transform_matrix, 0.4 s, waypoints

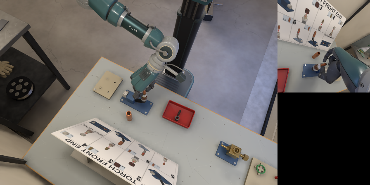R 512 29 152, 0 0 -100, 90 -43 0, 8, tips 18 29 106, 20 60 108, 7 44 64, -10 42 56, -22 42 51. Camera 800 180 863, -36 -21 -91, -50 86 -1
matrix: 0.429 0.903 -0.002 0.512 0.903 -0.429 -0.001 0.029 -0.002 -0.001 -1.000 0.152; gripper: 0.008; thumb: 0.018 0.029 0.106; index: 0.020 0.060 0.108; middle: 0.007 0.044 0.064; ring: -0.010 0.042 0.056; little: -0.022 0.042 0.051

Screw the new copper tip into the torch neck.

matrix: -0.422 0.907 -0.003 0.513 0.907 0.422 0.003 0.031 0.003 -0.001 -1.000 0.151; thumb: 0.018 0.030 0.106; index: 0.018 0.063 0.108; middle: 0.007 0.044 0.073; ring: -0.010 0.039 0.063; little: -0.022 0.039 0.059
